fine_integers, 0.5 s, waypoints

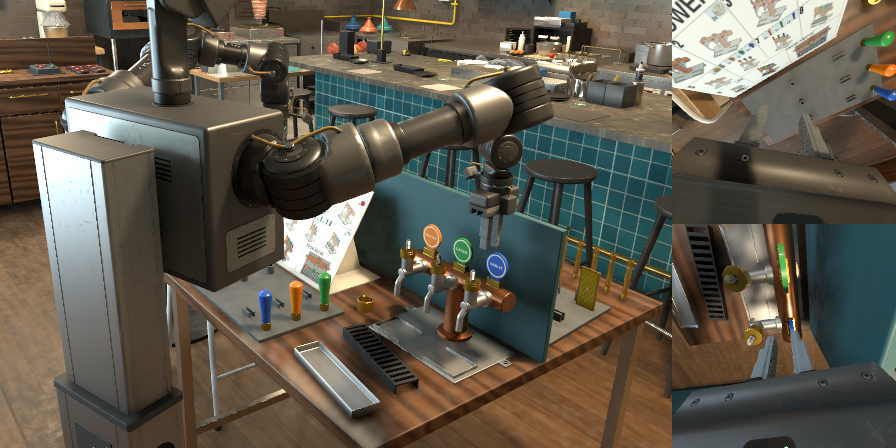R 568 -381 274, 0 0 -100, 98 -22 0, 20. L 610 261 312, 0 0 -100, -86 -51 0, 44. Base. Camera -696 -880 817, 76 54 -36, 59 -81 2
56805,-38058,27403,24552,19588,8,2009,61002,26053,31206,-27249,15615,34,4383,0,0,0

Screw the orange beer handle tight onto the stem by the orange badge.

51169,-22676,24667,17251,26287,-8,3022,61035,26076,31174,-27251,15616,35,4383,-4,0,-1
